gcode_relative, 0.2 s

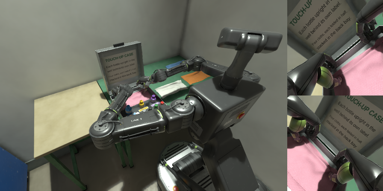R 484 180 841, 17 13 -98, 92 34 21, 37, tips 15 22 124, 21 72 125, 4 75 126, -13 73 121, -28 75 109. L 479 343 840, 22 5 -97, -98 1 -22, 37, tips 15 -22 124, 21 -72 125, 4 -76 126, -12 -72 122, -28 -74 109. Base. Camera -213 531 1497, 65 -34 -68, -47 -88 -1

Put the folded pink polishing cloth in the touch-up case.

T1 G91 G1 X-2.6 Y-1.3 Z8.9 A0.0 B0.0 C0.0 S37.7
T1 M100 (ring) 0.1 1.8 0.0
T1 M100 (little) -0.1 1.1 0.0
T2 G91 G1 X-2.7 Y-1.0 Z9.2 A0.0 B0.0 C0.0 S38.9
T2 M100 (thumb) -0.1 0.9 0.0
T2 M100 (ring) 0.0 -1.0 0.0
M100 (base) 0.4 0.1 0.0
